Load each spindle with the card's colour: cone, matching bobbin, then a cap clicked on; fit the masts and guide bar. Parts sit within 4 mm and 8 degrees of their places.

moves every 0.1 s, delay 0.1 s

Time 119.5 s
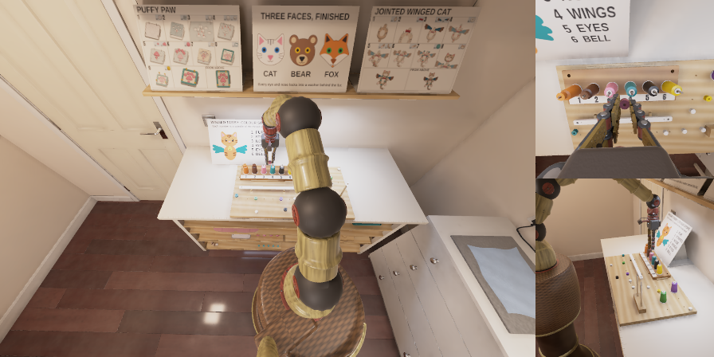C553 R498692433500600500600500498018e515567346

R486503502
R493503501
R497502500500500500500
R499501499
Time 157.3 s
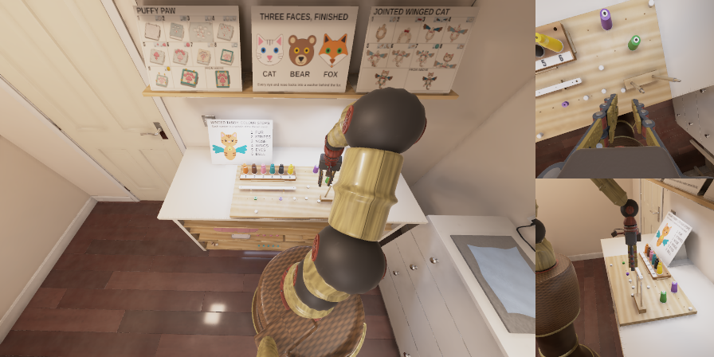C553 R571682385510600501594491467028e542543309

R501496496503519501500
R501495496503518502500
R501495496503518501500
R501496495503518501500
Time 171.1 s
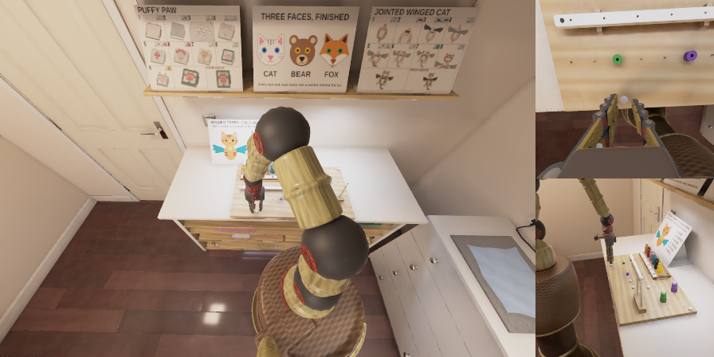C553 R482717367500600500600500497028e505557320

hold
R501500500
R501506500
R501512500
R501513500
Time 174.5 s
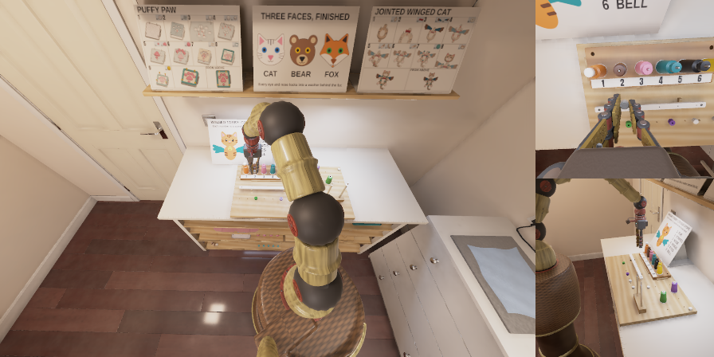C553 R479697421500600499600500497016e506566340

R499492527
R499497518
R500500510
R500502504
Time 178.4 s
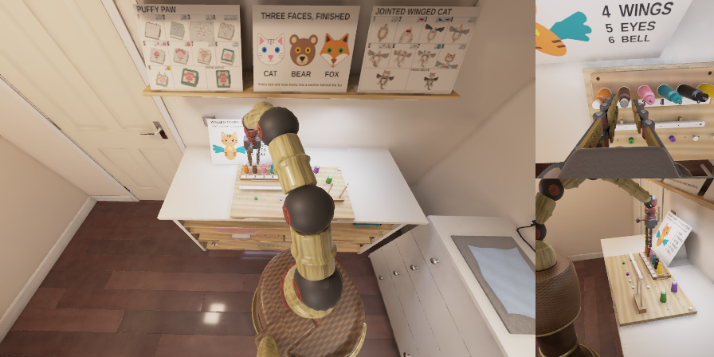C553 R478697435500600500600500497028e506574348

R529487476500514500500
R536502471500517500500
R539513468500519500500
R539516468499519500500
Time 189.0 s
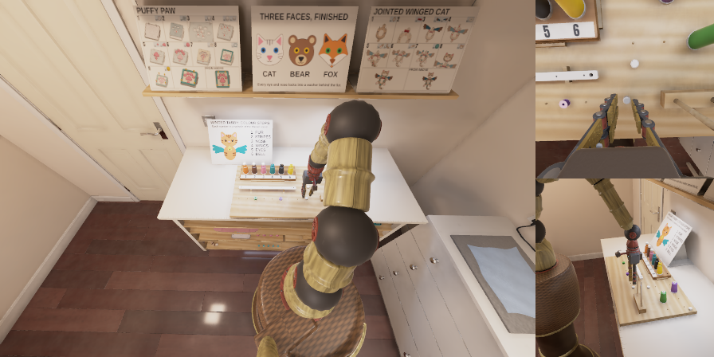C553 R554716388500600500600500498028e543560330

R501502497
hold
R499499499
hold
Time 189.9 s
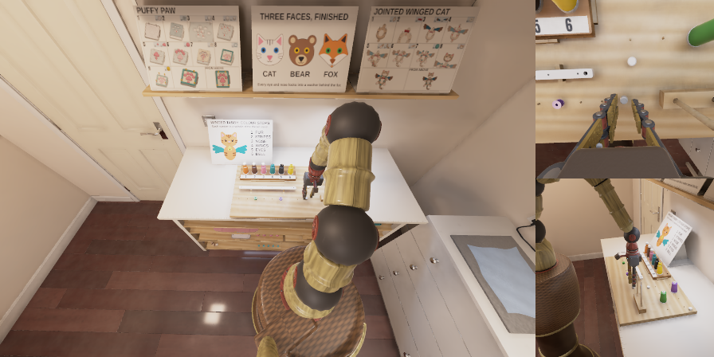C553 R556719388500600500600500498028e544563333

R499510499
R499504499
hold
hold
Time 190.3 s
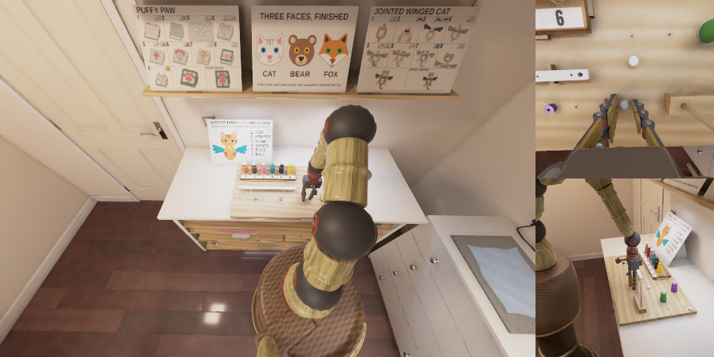C553 R555724387500600499600500498028e544565334

R500498498500500500472
hold
hold
hold
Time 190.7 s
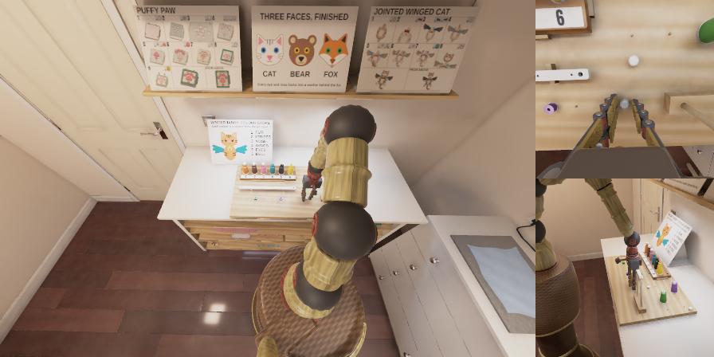C553 R555723388500600499600500498028e544565334

hold
hold
hold
hold
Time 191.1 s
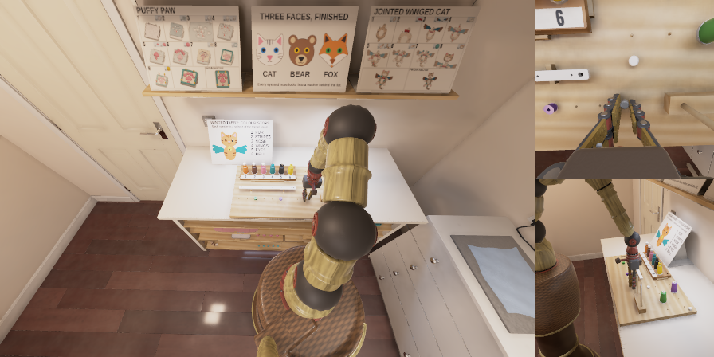C553 R555723388500600499600500498016e544565334

R499497500
R496492502
R492485506
R483480515
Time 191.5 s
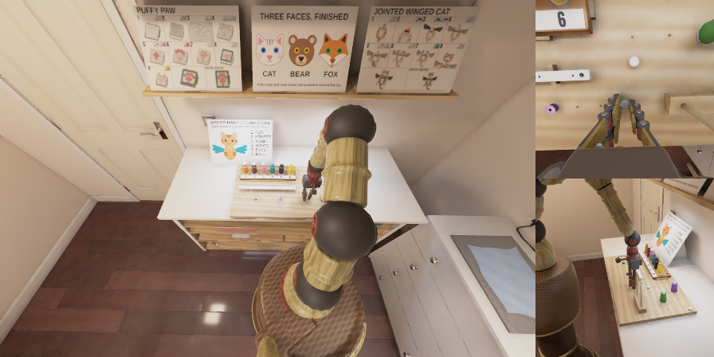C553 R555722388500600499600500498016e544564334

R474477523
R468477529
R465477532
R465477532
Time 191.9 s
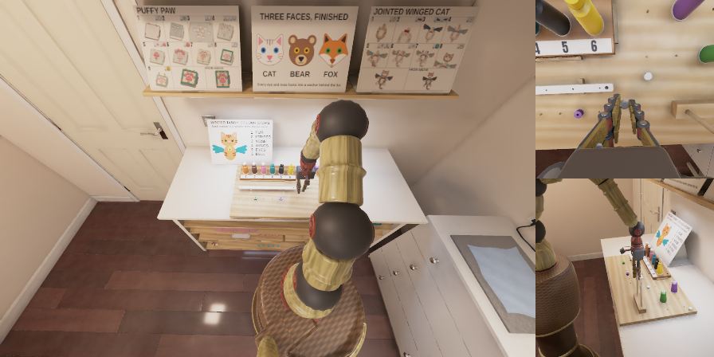C553 R545714398501600499600499498016e538562334

R465477532501500501500
R465477532
R464478531
R464478532
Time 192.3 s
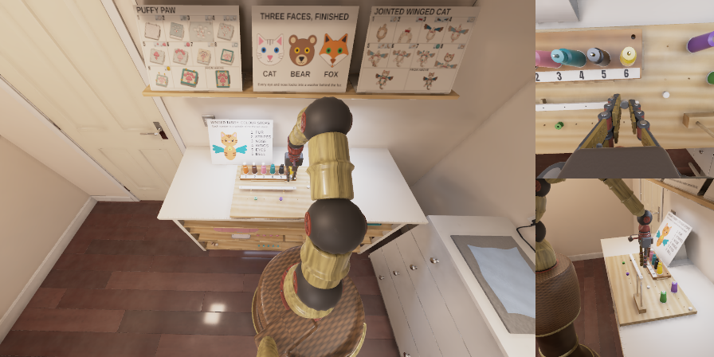C553 R530704412501600500600499498016e530562337

R465479532
R467481530
R470484527
R477489521
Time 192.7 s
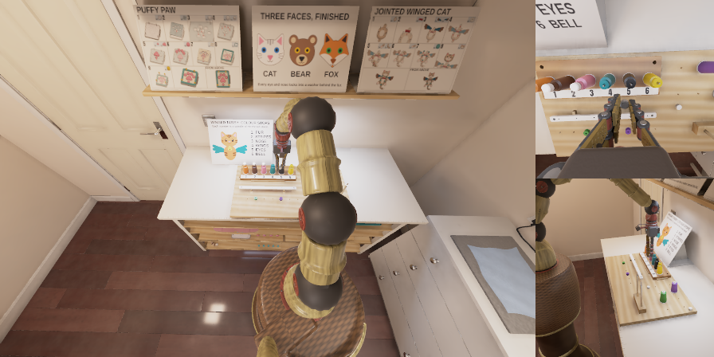C553 R515696426501600499600499498016e523565342

R483495514
R489499508
R494502504
R497502501
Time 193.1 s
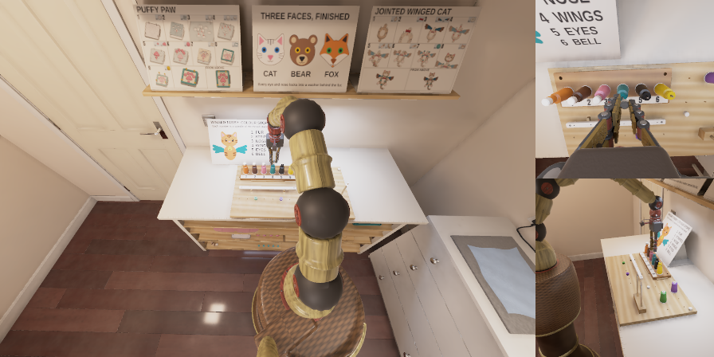C553 R507694434500600500600500498016e520568345

R499501499
hold
hold
hold
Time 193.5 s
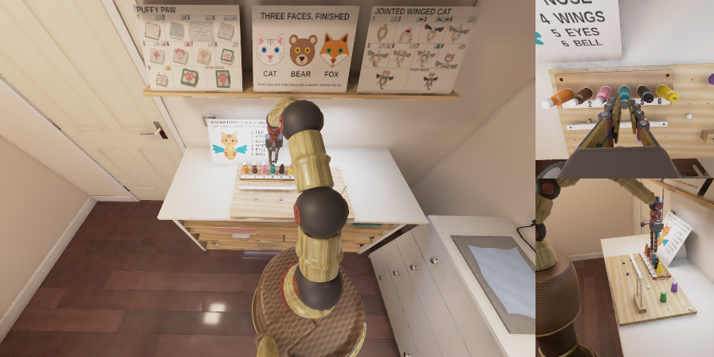C553 R506695434500600500600500498016e519569346

R499503499
R499508499
R499510498
R500509498
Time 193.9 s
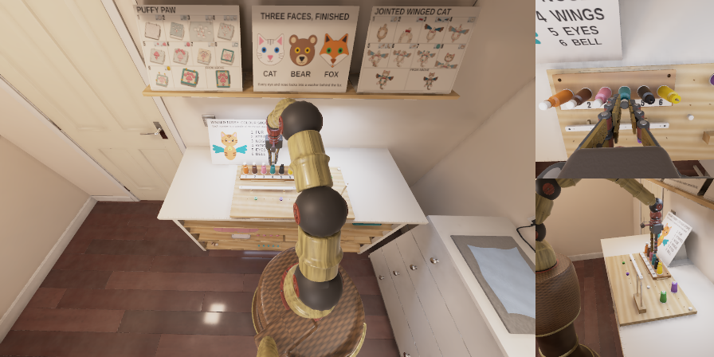C553 R506698435500600500600500498016e519570347

R500507498
R500506499
R500505499
R500504499
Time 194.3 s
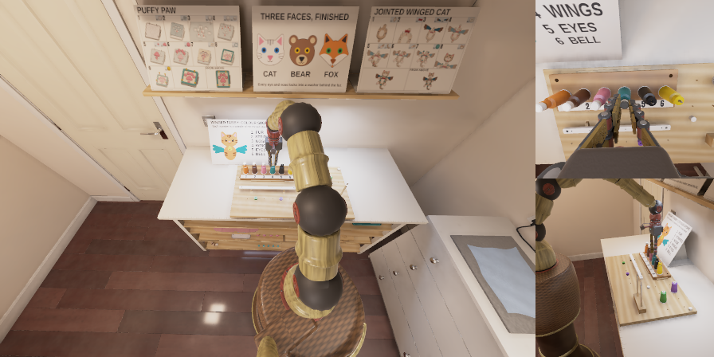C553 R506700435500600500600500498016e519572349

R500501499
R500498499
R500497499
hold
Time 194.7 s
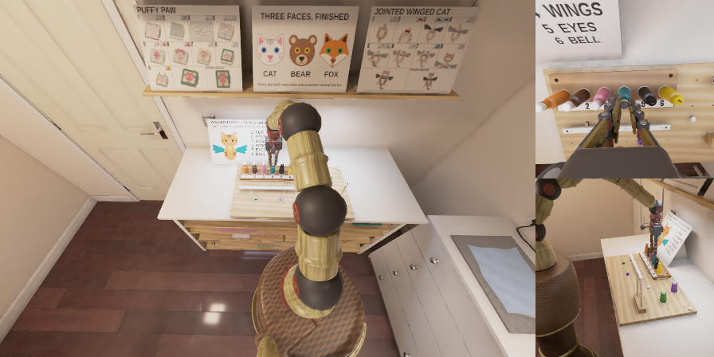C553 R506700435500600499600500498016e519572349

hold
R500497499501500500512
hold
hold
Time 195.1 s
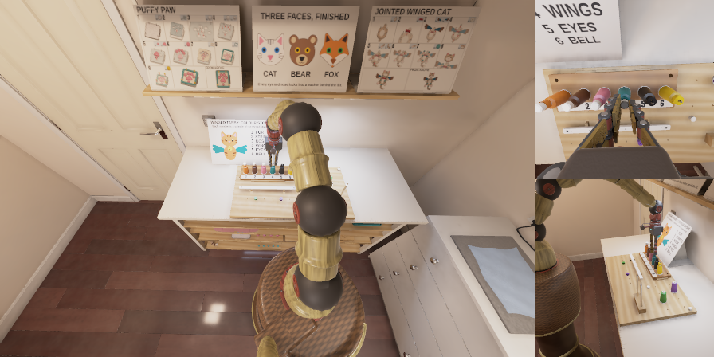C553 R506700434500600500600500498016e519571348

hold
hold
hold
R499493498
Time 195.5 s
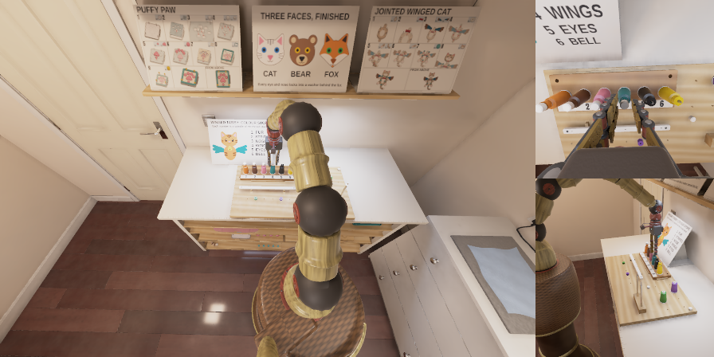C553 R506699434500600500600500498028e519571348

R500485498
R507479495
R519478489
R531486484
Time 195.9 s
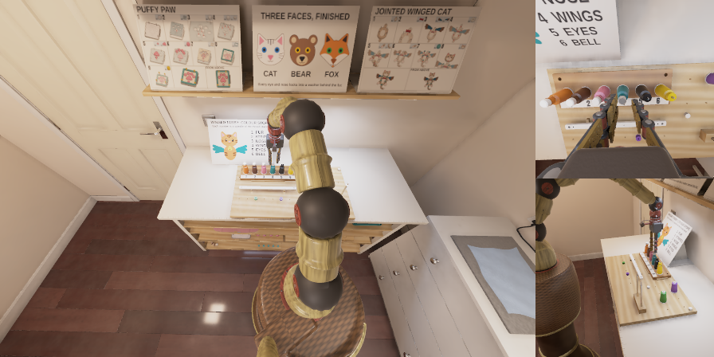C553 R509694433500600500600500498028e520568345

R540501479
R544513477
R545516478
R545516477
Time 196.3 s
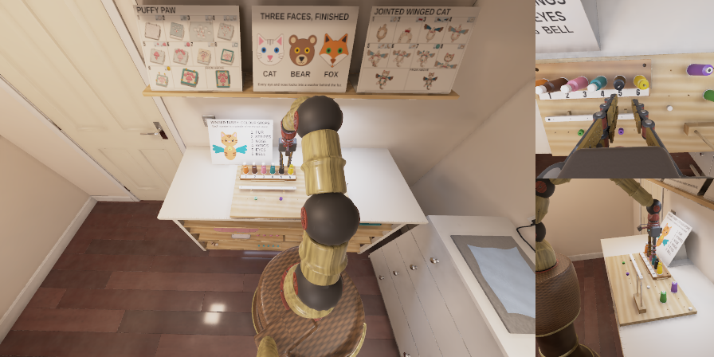C553 R526695425500600501600500498028e527563341

R544515476
R544515476
R544516477
R541518479
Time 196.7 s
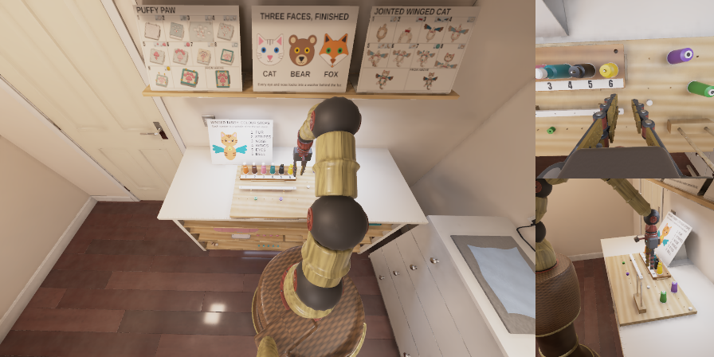C553 R545703415500600500600500498028e537563338

R536520482
R527521485
R516519490
R508514494
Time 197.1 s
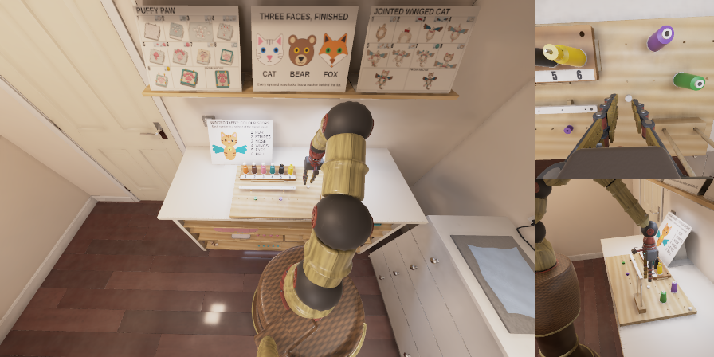C553 R559714409500600500600500498028e545566339

R503510496
R501505498500500500500
R500502498
R500500499
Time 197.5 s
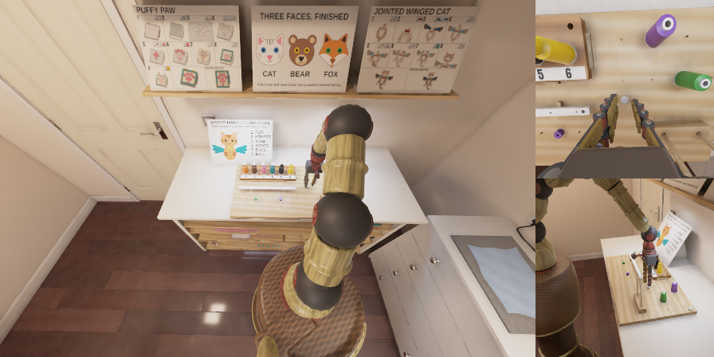C553 R561717408500600500600500498028e547568340

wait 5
R499498498
hold
hold
hold
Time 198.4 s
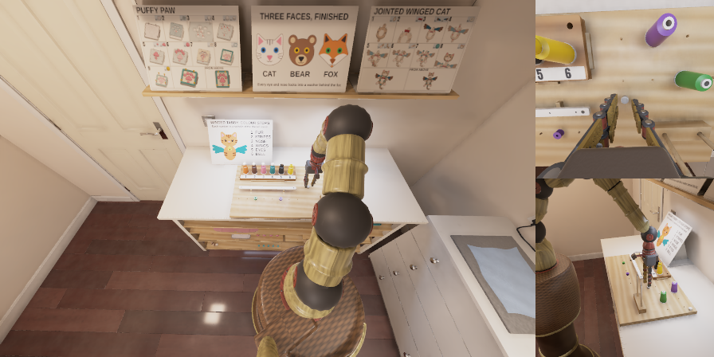C553 R561717408500600500600500498028e546569341

R500505499
R500511499
R499513499
R499509500
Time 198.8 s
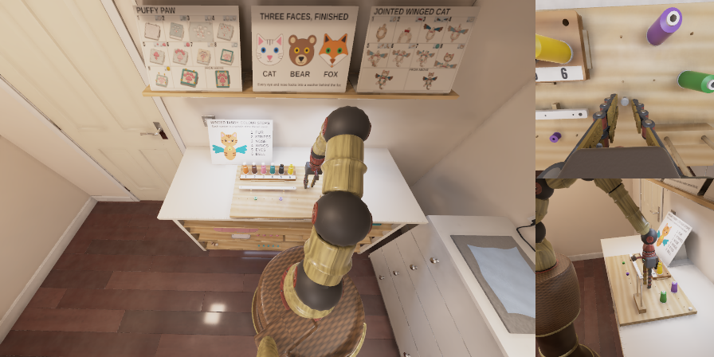C553 R561721408500600500600500498028e547570342

R500504499
R500500498
hold
R499498498500500500472
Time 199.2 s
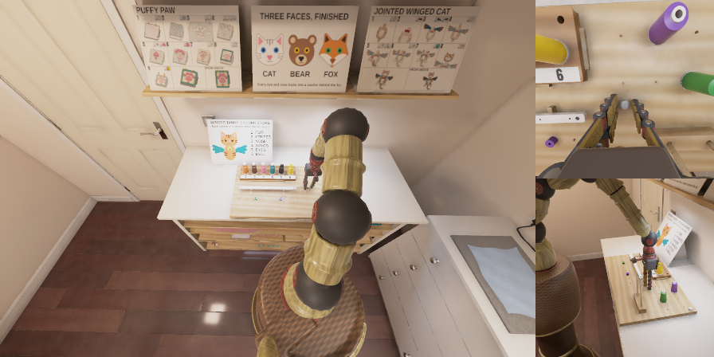C553 R561723408500600500600500498028e547572343

hold
hold
hold
hold
hold
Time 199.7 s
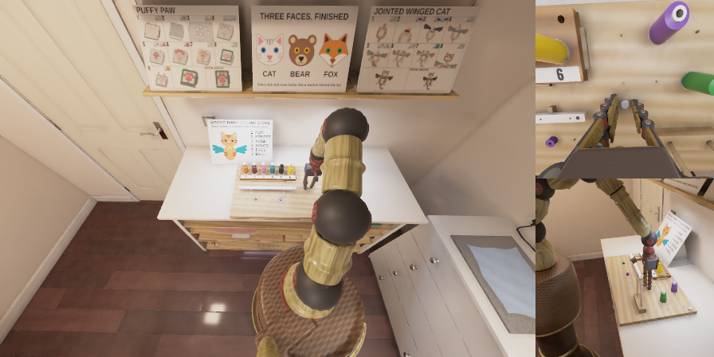C553 R560723408500600500600500498024e547572343

hold
hold
hold
hold
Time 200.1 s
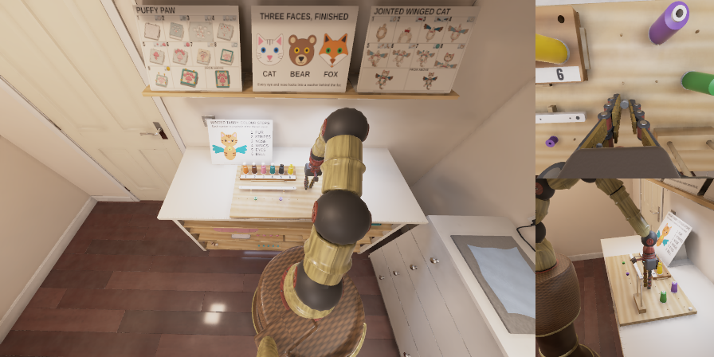C553 R560723408500600500600500498016e547572343

R500497499
R500490499
R498481500
R493469503
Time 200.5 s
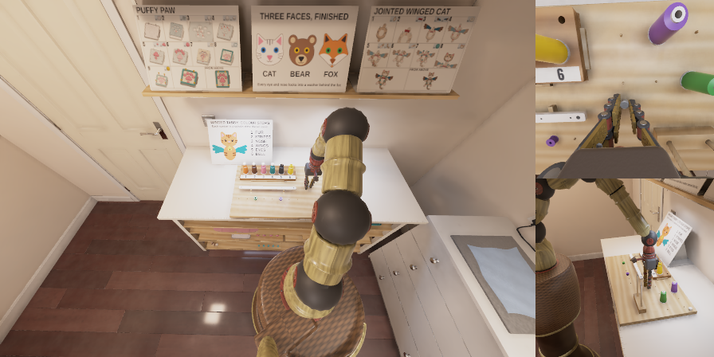C553 R560722408500600500600500498016e547572343

R486461507
R477461514
R469466519
R463472523
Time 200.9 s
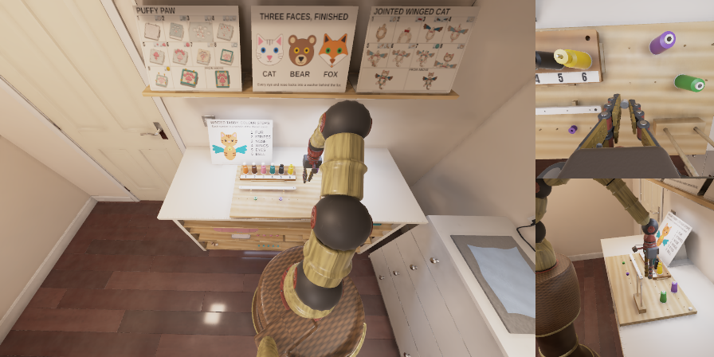C553 R553706413500600500600500498016e540563339

R460478525
R459481525
R459482525
R462484523
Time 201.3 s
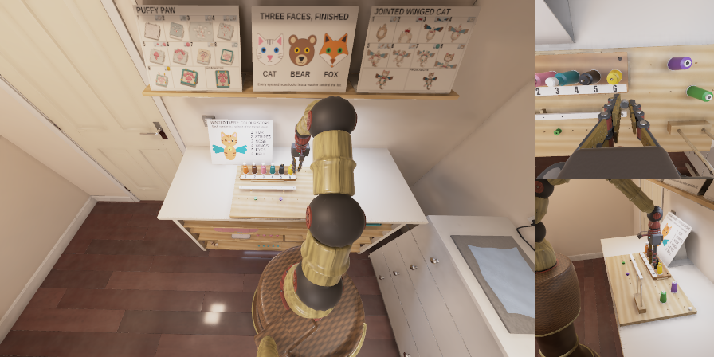C553 R538698423501600499600499498016e534563340

R467488520
R474493515
R481497511
R488500506
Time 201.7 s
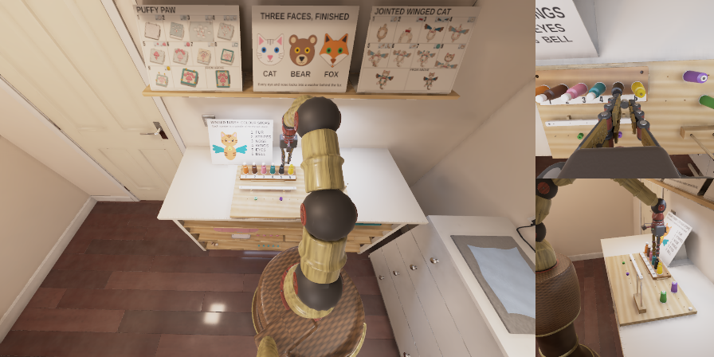C553 R524693432500600499600500498016e528566344

R493502502
R497502499
R499501499
hold
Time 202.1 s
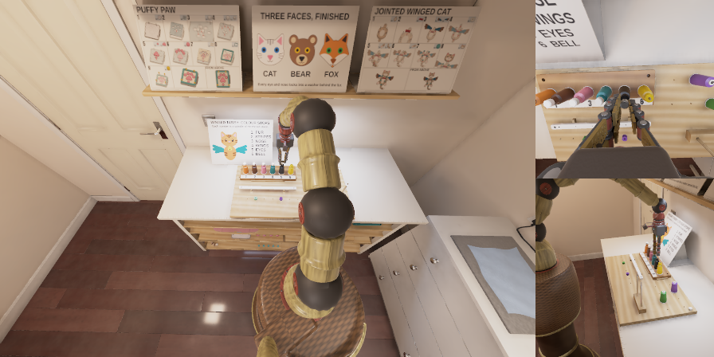C553 R520695434500600500600500498016e526568346

hold
hold
R500503498
R500508498
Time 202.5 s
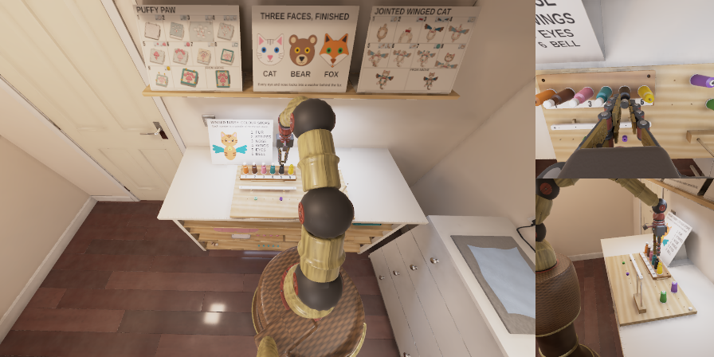C553 R520695434500600500600500498016e526568346

R500510498
R500508499
R500507498
R499506499
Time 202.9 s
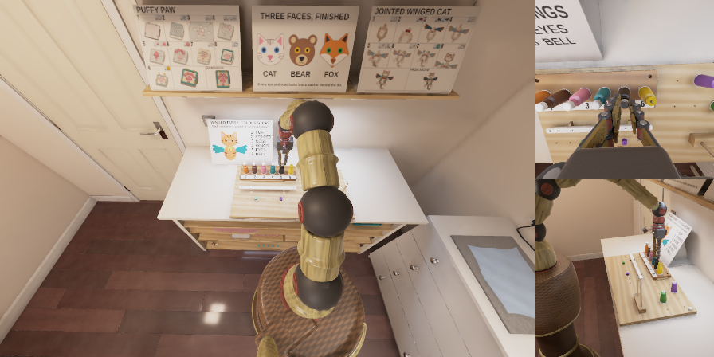C553 R521699434500600499600500498016e526570348

R499505499
R499504499
R499501499
R499498499
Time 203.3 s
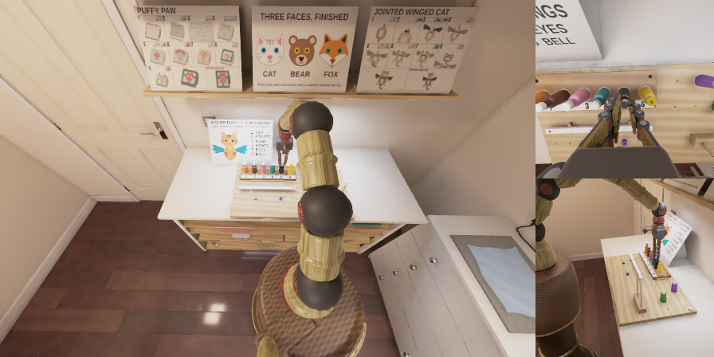C553 R520700435500600500600500498015e526571349

R499497499
hold
hold
R499497499501500500512
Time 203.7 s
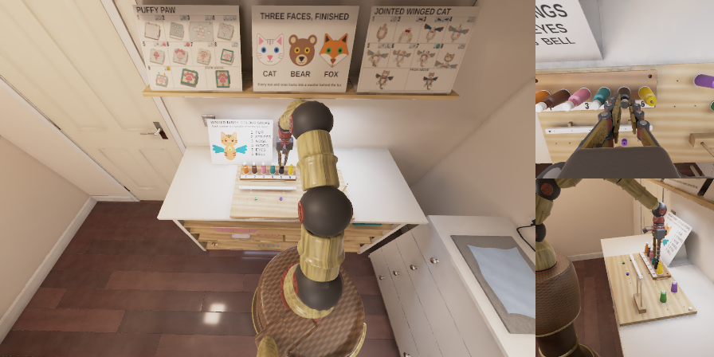C553 R521700434500600499600500498016e526570348

hold
hold
hold
hold
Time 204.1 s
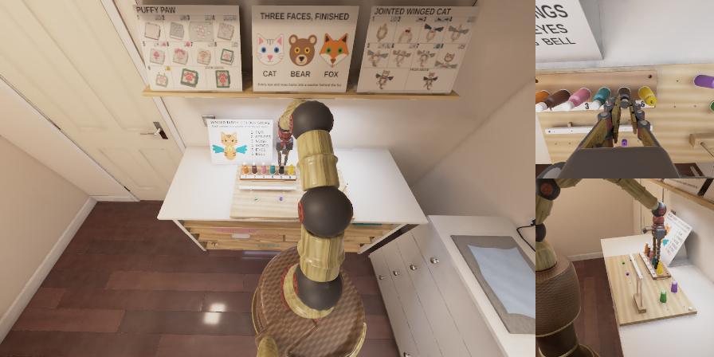C553 R520700434500600500600500498019e526570348

hold
hold
hold
R500493498
R500485499
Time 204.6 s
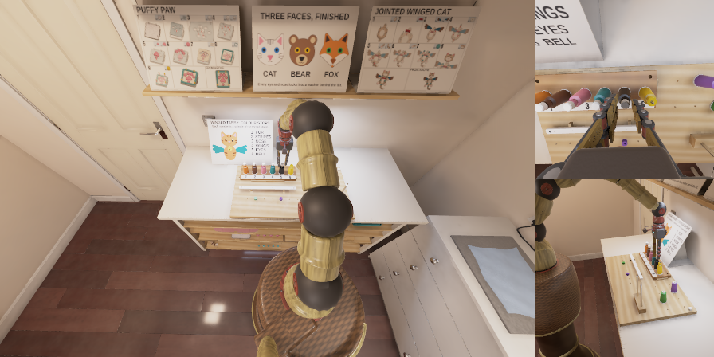C553 R521699434500600500600500498028e526570347

R507478500
R520475500500499500500
R534483501499497500500
R545496504500496500500
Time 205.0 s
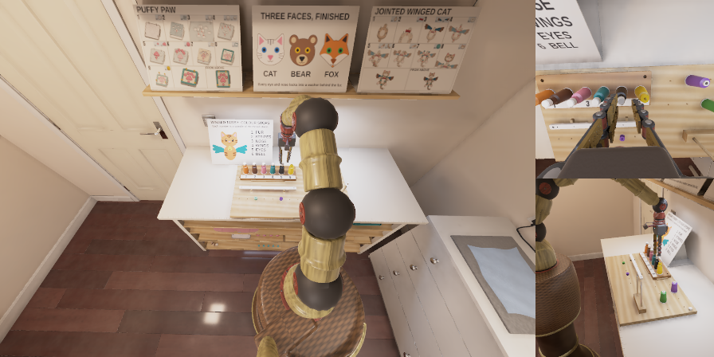C553 R525692434500600500600500499028e529566345

R550507505500496500500
R551510505500496500500
R551510504500496499500
R551509504500496499500
